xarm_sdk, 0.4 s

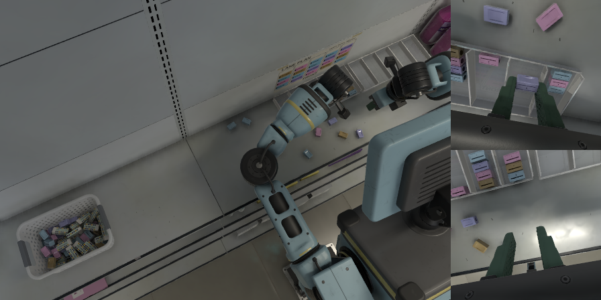R 437 -178 1092, 17 0 -99, 1 -100 0, 31. L 535 -10 1053, 18 0 -98, -2 100 0, 28. Base. Camera 177 485 2136, 30 -16 -94, -44 -90 1
right.set_servo_cartesian([436.7, -178.2, 1091.7, 179.7, -9.7, 0.5])
right.set_gripper_position(238)
left.set_servo_cartesian([535.4, -10.0, 1052.9, 180.0, 10.4, -179.1])
left.set_gripper_position(214)
base.move(0.0, 0.0, 0.0)

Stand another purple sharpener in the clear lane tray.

right.set_servo_cartesian([436.7, -178.1, 1091.6, 179.8, -9.7, 0.4])
left.set_servo_cartesian([533.4, -12.0, 1036.0, 180.0, 10.4, -179.1])
left.set_gripper_position(177)
base.move(0.0, 0.2, 0.0)
